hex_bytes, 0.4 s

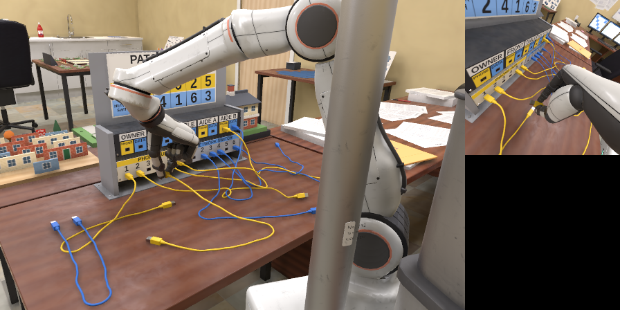R -171 391 904, -15 98 13, 68 0 73, 1, tips 19 49 176, 23 77 178, 9 65 89, -15 61 80, -31 59 72. Base. Camera 508, 1 36 93, 100 -2 0

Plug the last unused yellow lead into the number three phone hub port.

93592E92C7D87FA94AFFF800800800800800800800800800800800800800800800800800800
